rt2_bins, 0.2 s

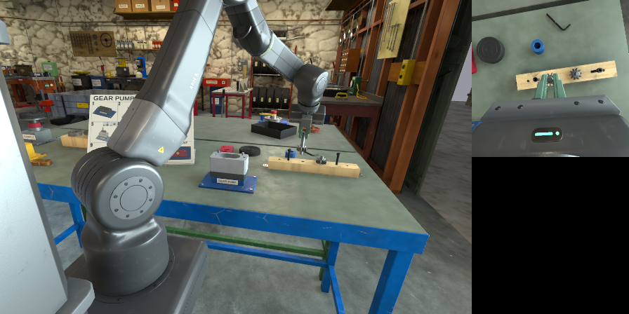R 602 -367 143, 49 -4 -87, -9 -100 0, 11. Base. Camera -264 -262 367, 92 15 -36, 17 -98 2

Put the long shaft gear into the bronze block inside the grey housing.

0 110 155 144 128 129 144 254 128 128 128
